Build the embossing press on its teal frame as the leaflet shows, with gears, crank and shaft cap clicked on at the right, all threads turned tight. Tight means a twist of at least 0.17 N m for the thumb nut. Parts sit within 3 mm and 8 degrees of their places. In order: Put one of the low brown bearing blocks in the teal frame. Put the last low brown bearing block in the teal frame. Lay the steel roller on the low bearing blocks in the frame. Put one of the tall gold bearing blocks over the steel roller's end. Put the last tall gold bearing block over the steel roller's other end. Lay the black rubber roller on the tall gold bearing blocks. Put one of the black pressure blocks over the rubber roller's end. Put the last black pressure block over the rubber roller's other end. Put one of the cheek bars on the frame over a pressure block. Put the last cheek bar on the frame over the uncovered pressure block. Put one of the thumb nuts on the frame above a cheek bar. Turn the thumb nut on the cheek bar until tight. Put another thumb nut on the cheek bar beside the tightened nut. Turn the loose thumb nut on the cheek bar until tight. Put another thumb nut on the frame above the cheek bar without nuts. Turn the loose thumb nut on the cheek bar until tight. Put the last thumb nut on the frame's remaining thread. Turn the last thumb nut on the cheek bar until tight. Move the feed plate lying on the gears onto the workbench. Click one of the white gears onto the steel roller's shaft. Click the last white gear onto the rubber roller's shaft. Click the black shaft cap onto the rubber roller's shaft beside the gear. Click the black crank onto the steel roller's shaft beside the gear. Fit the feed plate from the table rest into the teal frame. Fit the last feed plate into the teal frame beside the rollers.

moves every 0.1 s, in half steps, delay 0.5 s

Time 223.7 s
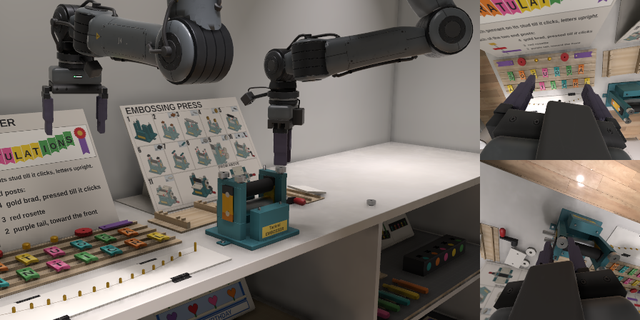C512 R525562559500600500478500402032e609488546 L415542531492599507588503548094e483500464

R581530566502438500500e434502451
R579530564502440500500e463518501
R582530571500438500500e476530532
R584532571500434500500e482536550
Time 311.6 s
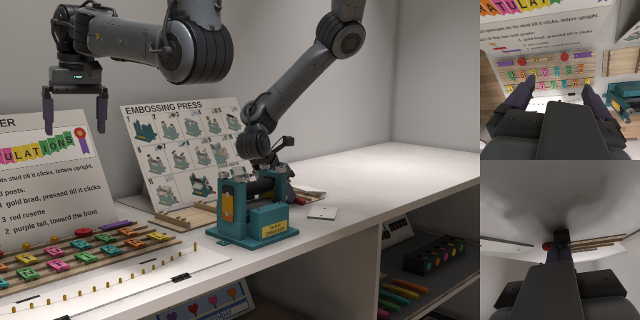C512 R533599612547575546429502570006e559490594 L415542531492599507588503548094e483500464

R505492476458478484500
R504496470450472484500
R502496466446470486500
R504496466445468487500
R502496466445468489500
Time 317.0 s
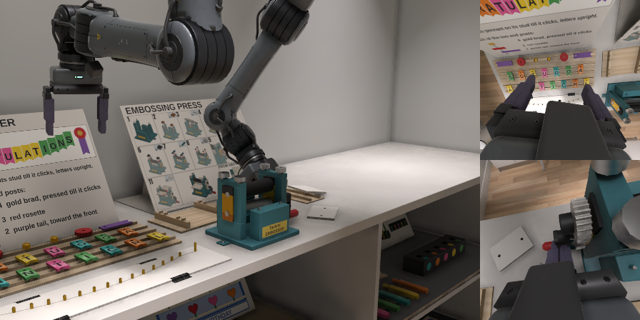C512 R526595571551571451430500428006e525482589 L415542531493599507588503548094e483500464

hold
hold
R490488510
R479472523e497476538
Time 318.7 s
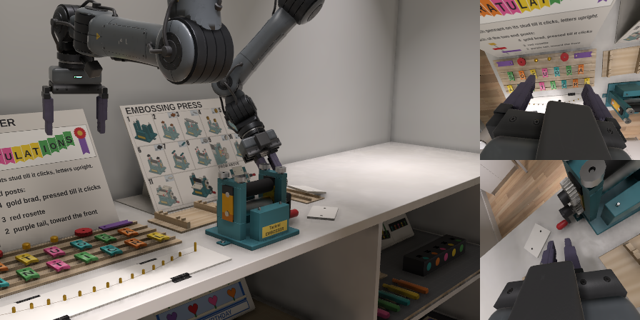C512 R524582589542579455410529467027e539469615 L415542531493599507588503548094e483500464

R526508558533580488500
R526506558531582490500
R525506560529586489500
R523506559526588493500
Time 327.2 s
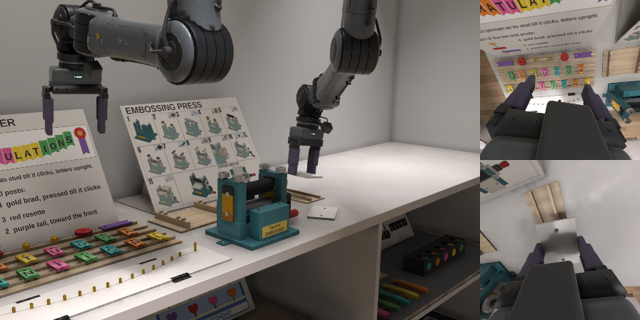C512 R539584631490599490568514572067e562500554 L415542531493599507588503548094e483500464

R429460403505436507500
R429460403505434507500
R429462401505434507500
R429462401505436507500
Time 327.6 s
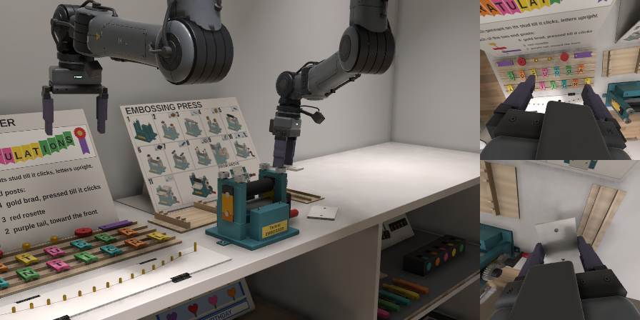C512 R523575610490599490526512596067e566499538 L415542531493599507588503548094e483500464

R430460399504436509500
R435466404503438505500
R446486418499446496500
R463516438491458482500
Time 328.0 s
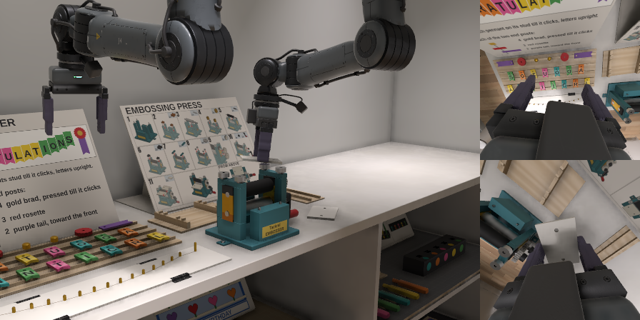C512 R508566588490599490476507597067e573497532 L415542531493599507588503548094e483500464

R485554461480476464500
R502574478478488455500
R510570488484494464500
R516558491492498478500
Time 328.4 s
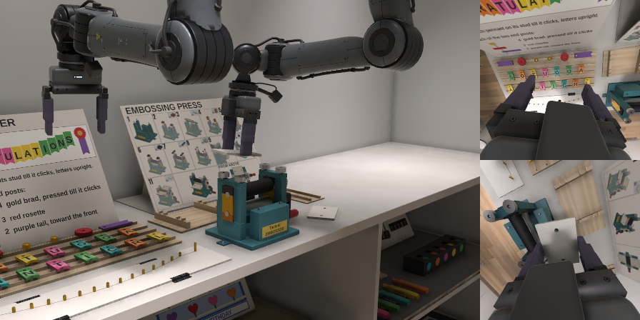C512 R494559568493599488436505577067e574498534 L415542531492599507588503548094e483500464

R514538492
R505518495
R502506498500500500500
R500502500
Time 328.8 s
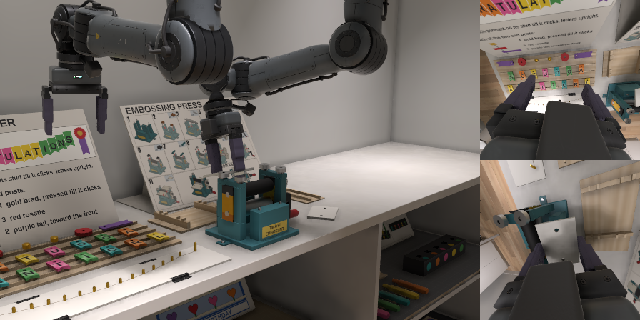C512 R493573562523594475432533566067e557499541 L415542531492599507588503548094e483500464

hold
R500500500
hold
hold
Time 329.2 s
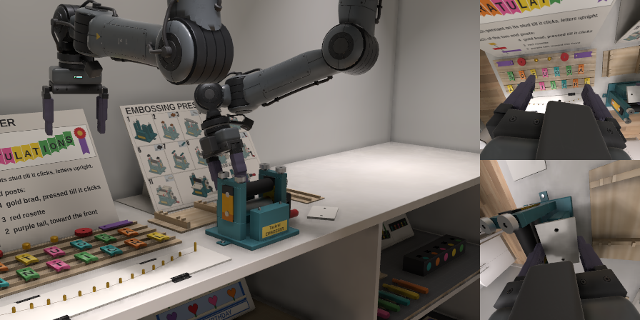C512 R495579561527593474434537565067e557499544 L415542531492599507588503548094e483500464

hold
R503506496
R503512494498502500500
R503514494
R503512496500500500510
R504506499500500500504
R502502500500500500500
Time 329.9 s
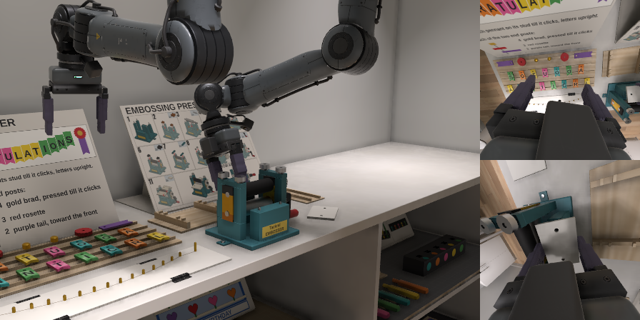C512 R495579561527593474434537565067e557499545 L415542531492599507588503548094e483500464

hold
Re512500492
hold
Re514500492
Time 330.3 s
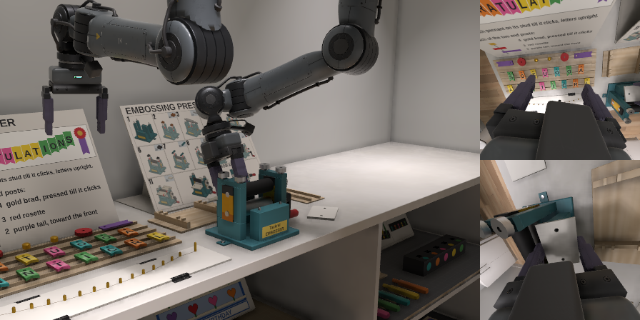C512 R496582560527593473434538565067e557500545 L415542531492599507588503548094e483500464

R498498500
hold
hold
Re509500498
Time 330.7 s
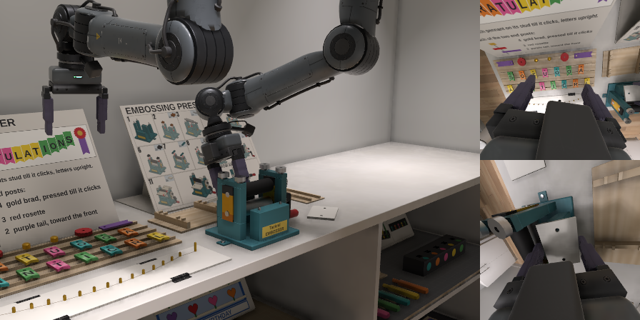C512 R496582560527592473435538565071e558500545 L415542531492599507588503548094e483500464

hold
hold
hold
R500502500497500495500
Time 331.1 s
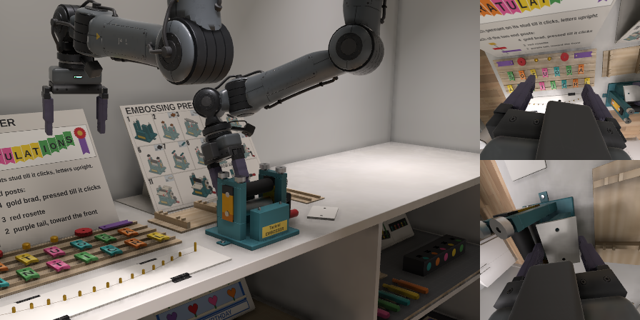C512 R496582560527593473434538565071e560500544 L415542531492599507588503548094e483500464

R500502500491500492500
R500500500490500490500
R502498498490500488500
R500496498490500490500
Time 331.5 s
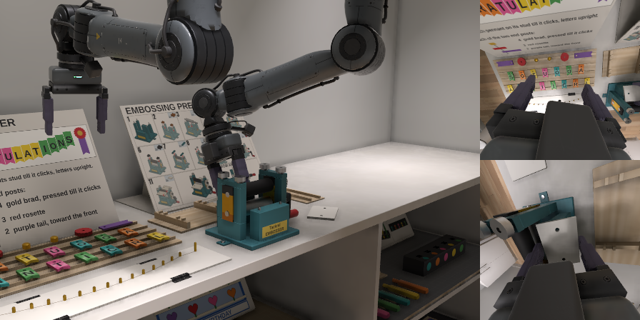C512 R496582560527593473434538565071e561500544 L415542531493599507588503548094e483500464

R502496498490500490500
R503496496490500488500e475498515
R503494496490500490500
R503492496490500490500
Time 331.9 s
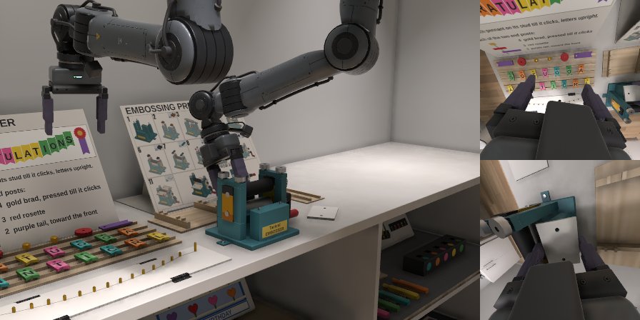C512 R496582560532589468437546563071e555499545 L415542531492599507588503548094e483500464

R505494497492500490500
R500498500495500495500
hold
hold
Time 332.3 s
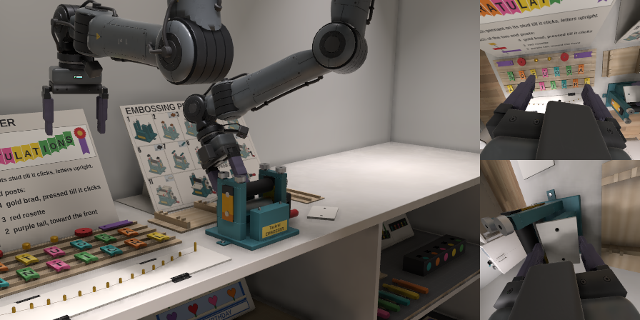C512 R497581559540583461441556559071e550499547 L415542531492599507588503548094e483500464

R490488510
R478476520502500502511
R463454536510500510500e501502516
R457438543519500518500
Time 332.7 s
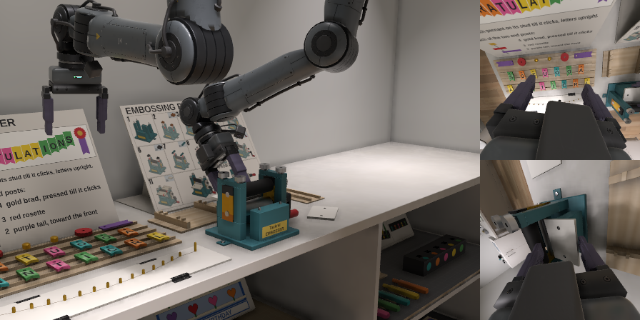C512 R497580559544578456445562556071e547498548 L415542531492599507588503548094e483500464

R467438536531500528500
R481444523540500538500
R497450516543508541500
R507454516542520537500
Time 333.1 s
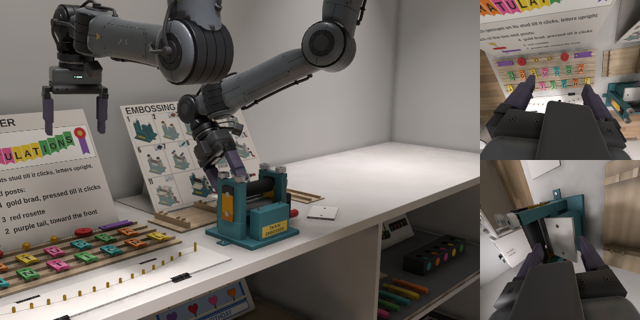C512 R494576562542580457444560557071e546498550 L415542531492599507588503548094e483500464

R533468519534544527500
R557484521523568517500
R575500525511584506500
R581508526504590503500
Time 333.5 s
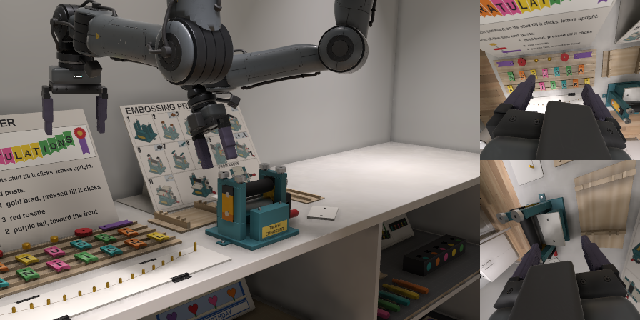C512 R487564569524594476434534567082e557500551 L415542531493599507588503548094e483500464

R581512524500592500500
R581512524500592500500
R581512524500590500500
R581512524500590498500
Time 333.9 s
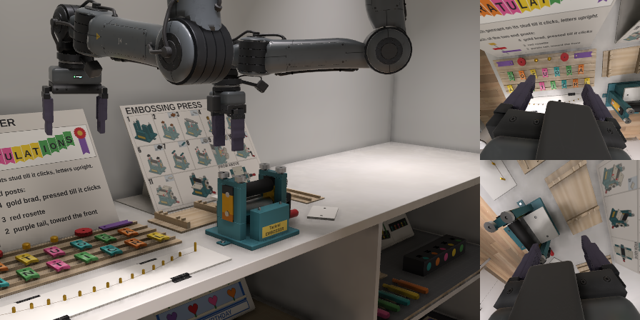C512 R496557574500600500464500593082e584498555 L415542531493599507588503548094e483500464

R581512526500592498500e496488428
R580512528500592500500e469488406
R579514523500590500500e442486397
R572514520500578498500e433486416
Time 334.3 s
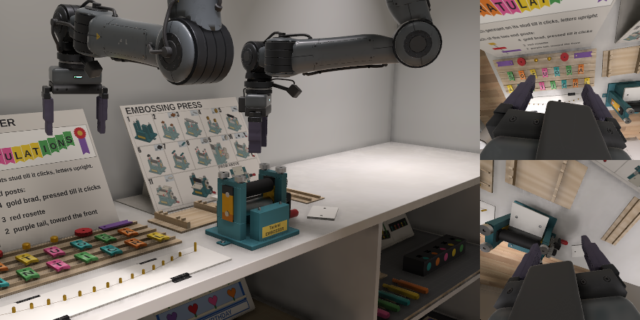C512 R514559579499600500534500594082e594495544 L415542531493599507588503548094e483500464

R540508512500544498500e457490457
Re489498492
hold
hold
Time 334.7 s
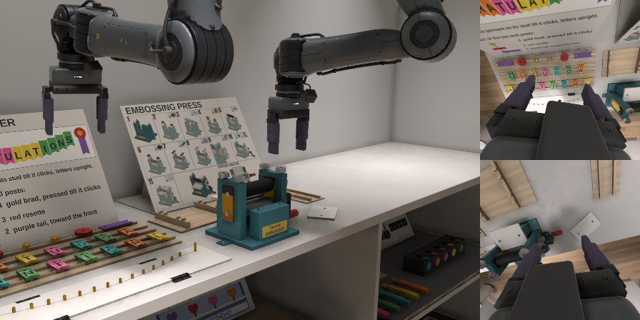C512 R532562585499600500587501549082e588492524 L415542531493599507588503548094e483501464

hold
hold
hold
hold
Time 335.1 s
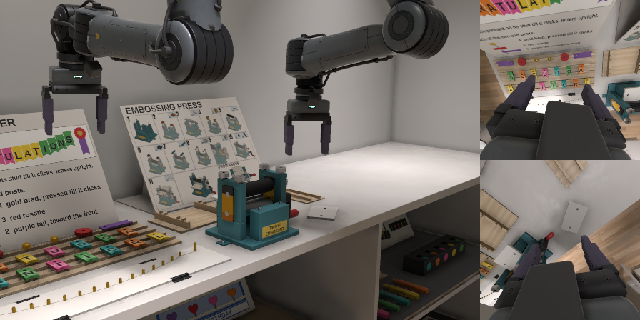C512 R540563587500600500598501522082e582490518 L415542531492599507588503548094e483500464

hold
Re510498502
Re524494503
R500500500e531492500
Re527490497
Re522490494
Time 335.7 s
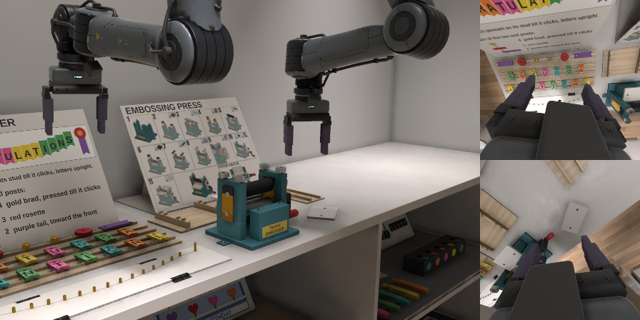C512 R540563587500600500597500522082e582490518 L415542531492599507588503548094e483500464

Re518490493
hold
Re511492494
hold
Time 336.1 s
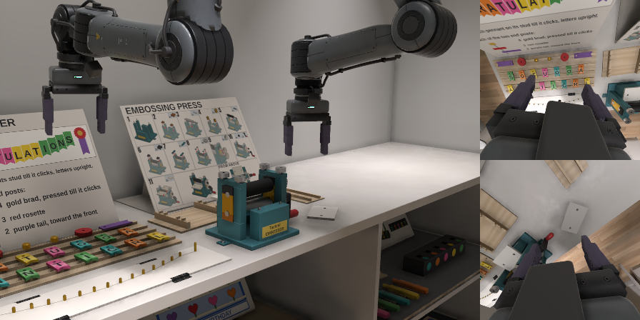C512 R540563587500600500597500523082e589489519 L415542531493599507588503548094e483500464

Re513494496
hold
hold
Re504498501
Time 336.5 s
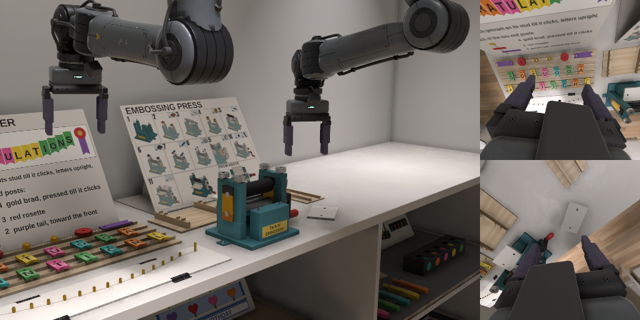C512 R540563587500600500597500523082e592488518 L415542531493599507588503548094e483500464

hold
R506504501500502500500
R508514502500506500500e496502501
R517532505500514500500e498502502
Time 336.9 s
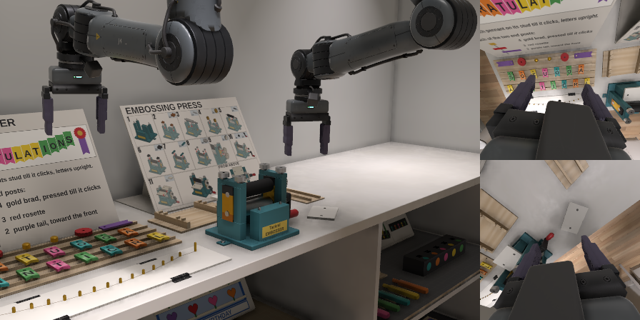C512 R540563587500600500597500523082e594487518 L415542531493599507588503548094e483501464

R529556510500528500500e491504502
R533576508500540500500e484506501
R539586509500546500500e475510501
R539586509500544500500e471512505
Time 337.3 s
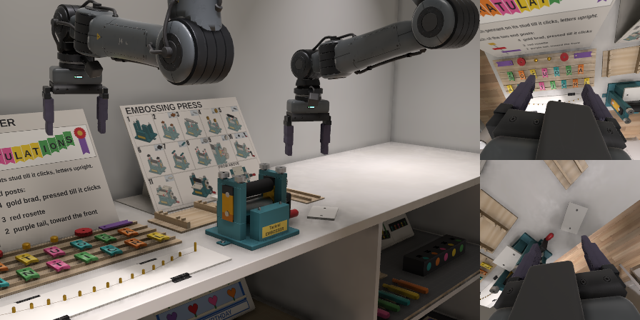C512 R540563587500600500598500522082e595487519 L415542531493599507588503548094e483500464

R529572508500534500500e476512510
R517552505502520500500e484510511
R507530503502508500500
R502514500
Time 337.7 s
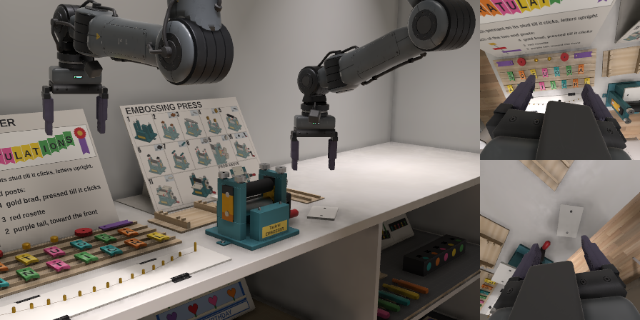C512 R547578589500600500600500497082e592488519 L415542531492599507588503548094e483500464

hold
R500502500
hold
hold
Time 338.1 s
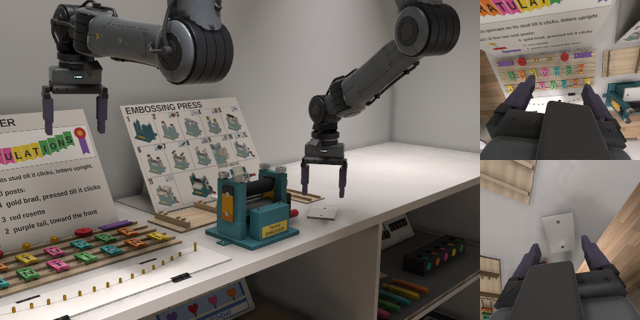C512 R552591590500600500597500476082e588490521 L415542531492599507588503548094e483500464

hold
R500510500
R500520498
R500528498
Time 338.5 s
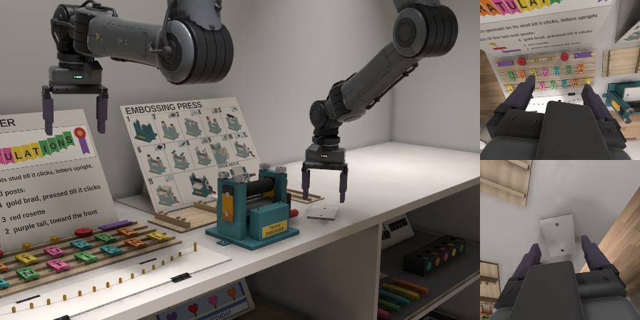C512 R552593590500600500597500475082e587491522 L415542531492599507588503548094e483500464

R500534500498500500500
R498528500
R500518500
hold
R500502502
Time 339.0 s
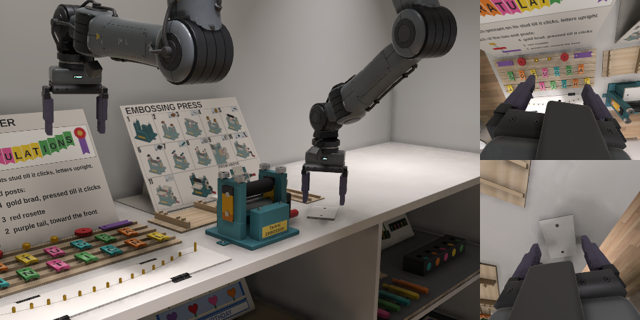C512 R552596590500600500597500475082e587491523 L415542531492599507588503548094e483500464

R500500500500500500460
R500500500500500500460
R500500500500500500460
R500500500
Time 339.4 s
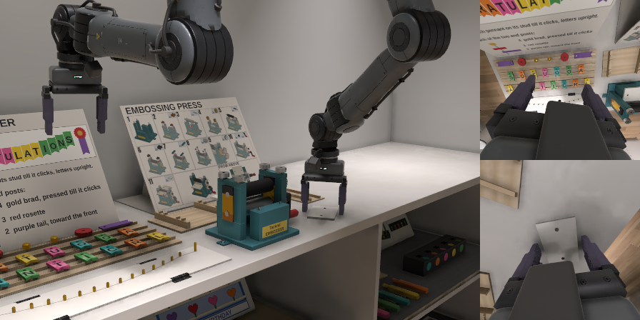C512 R552602590500600499597500475082e585493526 L415542531492599507588503548094e483500464

R500500500500500500460
R500500498500500500490
R500500500500500500490
R500500500500500500490
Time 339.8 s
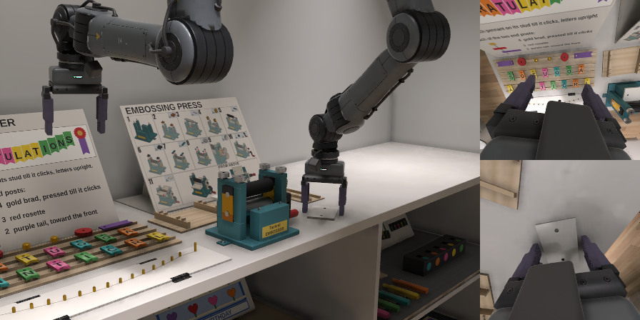C512 R552602590500600499597500475077e585493526 L415542531492599507588503548094e483500464

hold
hold
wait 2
R500484500
R500462500
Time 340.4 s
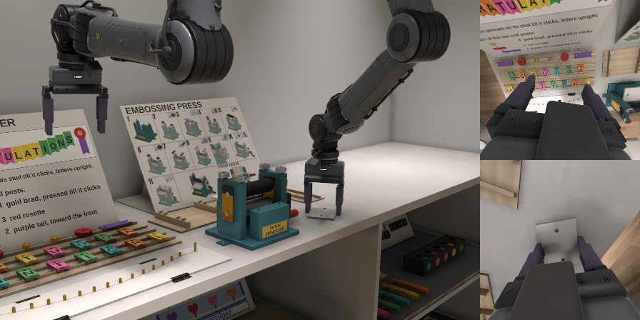C512 R552602590500600499597500475067e585493526 L415542531492599507588503548094e483500464

R500432500
R500406500
R496394497500502500500
R494390491500504500500e516474458
R482398468502508500500e536466462
R471414448504514503500e557458468
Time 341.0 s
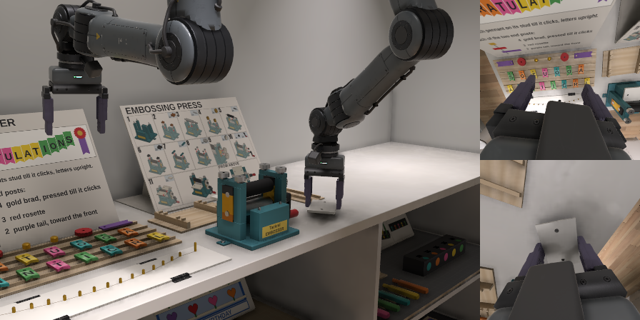C512 R552596590500600499597500475067e586492524 L415542531493599507588503548094e483500464

R459438429503520505500e591456501
R454460424503522505500e619464549
R455472424503520507500
R460478431503516507500
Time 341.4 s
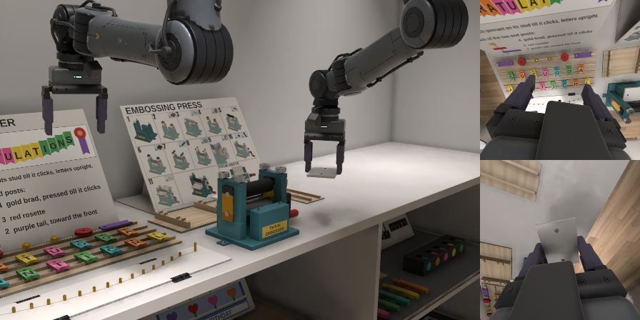C512 R550570587500600501596500472067e591484512 L415542531493599507588503548094e483500464

R461482438501514506500
R468484445501514504500
R476488455500512502500
R486490469500508502500
